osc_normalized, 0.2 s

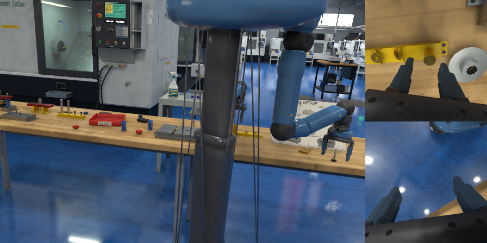R 328 -374 121, 0 0 -100, 0 100 0, 94. L 565 296 102, 0 0 -100, -24 97 0, 46. Base. Camera -1120 -675 600, 73 63 -27, 66 -75 5

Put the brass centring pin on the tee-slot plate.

[0.000, 0.000, 0.000, 0.000, 0.000, 0.000, -1.00, -0.023, 0.025, -0.116, 0.000, 0.000, 0.000, 0.03, 0.000, 0.000, 0.000]
